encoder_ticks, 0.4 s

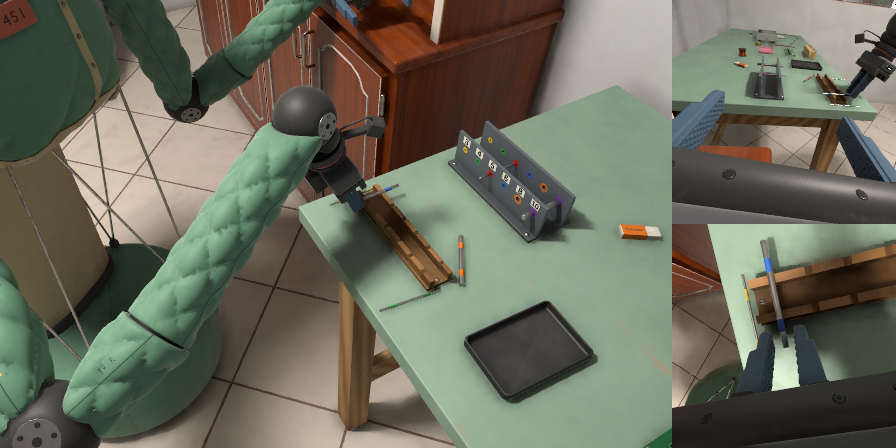R joints 49 27 -60 120 -129 93 24, 649 48 835, 24 29 -93, 77 -63 0, 20. L joints -3 14 42 129 93 -81 129, 552 456 951, 72 -69 -7, -69 -71 -12, 110. Torso joints 614. Camera 878 -601 1526, -25 63 -74, 93 37 0
2601,2356,1370,3415,576,3109,2319,20,2015,2210,2525,3511,3107,1126,3517,110,614

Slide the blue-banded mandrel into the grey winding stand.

2598,2356,1367,3412,572,3105,2317,20,2015,2210,2525,3511,3107,1126,3517,110,614
